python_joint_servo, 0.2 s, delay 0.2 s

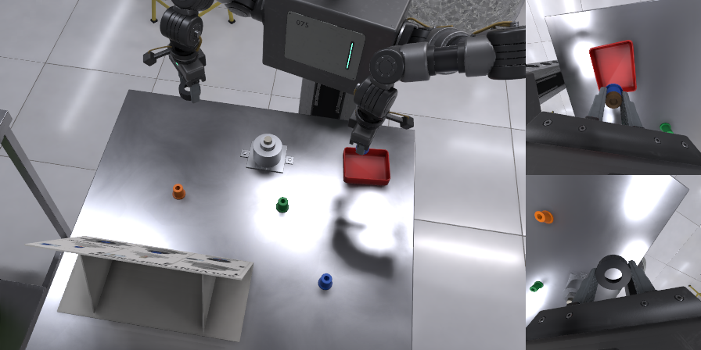R joints 149 34 -124 123 -67 40 -151, 412 -255 168, 0 0 -100, -59 -81 0, 53. L joints 142 29 -118 135 -57 38 -79, 350 198 115, -12 1 -99, 99 -5 -12, 25. Torso joints 630. Camera 1204 272 1218, -51 -20 -84, -41 91 2
right.servo_j([2.592, 0.595, -2.162, 2.155, -1.166, 0.706, -2.630])
right.gripper.move(0.053)
left.servo_j([2.472, 0.505, -2.053, 2.352, -0.997, 0.664, -1.374])
left.gripper.move(0.025)
torso.move(0.630)

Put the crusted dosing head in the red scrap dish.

right.servo_j([2.593, 0.595, -2.162, 2.157, -1.166, 0.706, -2.629])
right.gripper.move(0.042)
left.servo_j([2.389, 0.555, -2.100, 2.431, -1.012, 0.526, -1.379])
left.gripper.move(0.014)
